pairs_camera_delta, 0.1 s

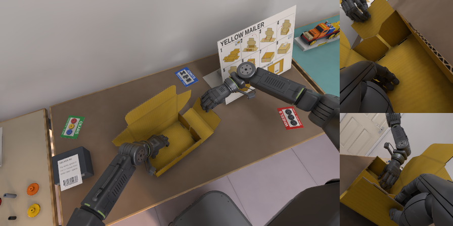R 161 -14 793, -35 62 70, -80 20 -57, 0, tips 13 39 101, 16 49 104, 3 51 104, -11 53 103, -23 56 92. L -40 157 798, 4 47 88, -68 66 -32, 57, tips 12 -4 104, 18 -75 106, 4 -72 105, -11 -74 102, -23 -76 91. Base. Camera 793, -3 -46 -89

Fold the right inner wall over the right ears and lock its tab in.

R: position x=-10 y=+1 z=-14 rotation rx=+2.2 ry=+4.8 rz=-6.0 grip=+1 thumb thumb_x=+3 thumb_y=+19 thumb_z=-10 index index_x=+0 index_y=-12 index_z=-5 middle middle_x=+0 middle_y=-5 middle_z=-2 ring ring_x=+0 ring_y=-3 ring_z=-1 little little_x=+1 little_y=-2 little_z=-1 | L: position x=+0 y=+6 z=+8 rotation rx=-0.3 ry=+0.0 rz=+0.0 grip=-1 thumb thumb_x=+2 thumb_y=-1 thumb_z=+0 index index_x=+1 index_y=+0 index_z=+0 middle middle_x=+0 middle_y=-1 middle_z=+1 ring ring_x=+0 ring_y=+0 ring_z=+0 little little_x=+0 little_y=+0 little_z=+0 | base forward=+0 left=+0 turn_left=+0.0
